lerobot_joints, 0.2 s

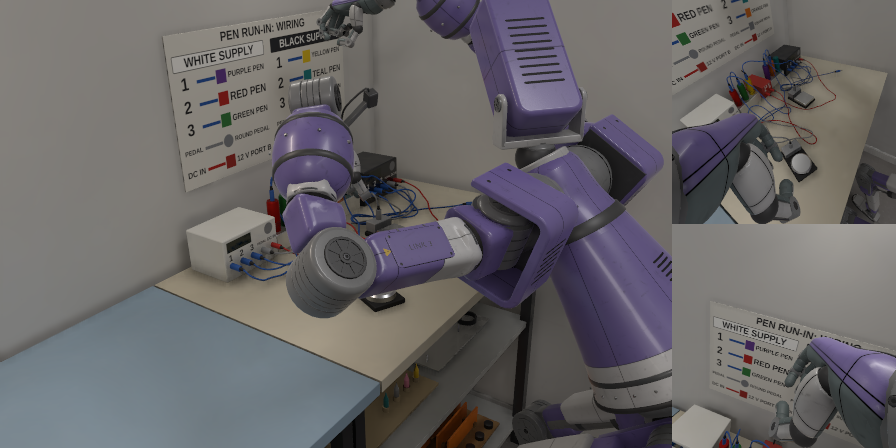R joints 158 23 -71 60 -93 77 -136, 639 -43 1263, 20 42 -89, 96 8 25, 11, tips 17 28 107, 17 66 108, 7 43 74, -10 40 66. L joints 144 81 -65 122 128 -95 30, 329 232 1052, -39 -19 -90, -82 52 25, 15, tips 17 -26 107, 17 -68 108, 6 -44 74, -10 -40 66. Torso joints 276. Base. Camera -345 1012 1456, 63 -67 -40, -74 -67 -5
{"right_j1.pos": 158.1, "right_j2.pos": 22.8, "right_j3.pos": -71.4, "right_j4.pos": 60.4, "right_j5.pos": -92.6, "right_j6.pos": 76.6, "right_j7.pos": -135.7, "right_grip.pos": 12, "right_thumb_x.pos": 17.3, "right_thumb_y.pos": 28.4, "right_thumb_z.pos": 106.6, "right_index_x.pos": 17.3, "right_index_y.pos": 65.9, "right_index_z.pos": 107.9, "right_middle_x.pos": 6.6, "right_middle_y.pos": 43.4, "right_middle_z.pos": 74.1, "right_ring_x.pos": -10.0, "right_ring_y.pos": 40.5, "right_ring_z.pos": 66.0, "left_j1.pos": 143.7, "left_j2.pos": 81.4, "left_j3.pos": -65.0, "left_j4.pos": 122.0, "left_j5.pos": 128.1, "left_j6.pos": -94.9, "left_j7.pos": 30.1, "left_grip.pos": 16, "left_thumb_x.pos": 17.1, "left_thumb_y.pos": -25.6, "left_thumb_z.pos": 106.6, "left_index_x.pos": 17.1, "left_index_y.pos": -68.3, "left_index_z.pos": 107.7, "left_middle_x.pos": 6.4, "left_middle_y.pos": -43.7, "left_middle_z.pos": 74.0, "left_ring_x.pos": -9.8, "left_ring_y.pos": -40.1, "left_ring_z.pos": 65.9, "t1.pos": 275.8, "forward.pos": 0.0, "left.pos": 0.0, "turn_left.pos": 0.0}

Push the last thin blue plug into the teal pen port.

{"right_j1.pos": 158.1, "right_j2.pos": 22.9, "right_j3.pos": -71.4, "right_j4.pos": 60.7, "right_j5.pos": -92.6, "right_j6.pos": 76.6, "right_j7.pos": -135.5, "right_grip.pos": 12, "right_thumb_x.pos": 17.3, "right_thumb_y.pos": 28.5, "right_thumb_z.pos": 106.6, "right_index_x.pos": 17.2, "right_index_y.pos": 65.6, "right_index_z.pos": 107.8, "right_middle_x.pos": 6.6, "right_middle_y.pos": 43.5, "right_middle_z.pos": 74.2, "right_ring_x.pos": -10.0, "right_ring_y.pos": 40.4, "right_ring_z.pos": 66.1, "left_j1.pos": 143.8, "left_j2.pos": 81.5, "left_j3.pos": -64.9, "left_j4.pos": 122.1, "left_j5.pos": 128.1, "left_j6.pos": -94.9, "left_j7.pos": 30.2, "left_grip.pos": 16, "left_thumb_x.pos": 17.2, "left_thumb_y.pos": -25.5, "left_thumb_z.pos": 106.8, "left_index_x.pos": 17.3, "left_index_y.pos": -67.8, "left_index_z.pos": 108.1, "left_middle_x.pos": 6.4, "left_middle_y.pos": -43.7, "left_middle_z.pos": 74.1, "left_ring_x.pos": -9.8, "left_ring_y.pos": -40.0, "left_ring_z.pos": 66.1, "t1.pos": 275.8, "forward.pos": -10.5, "left.pos": 0.4, "turn_left.pos": -5.6}
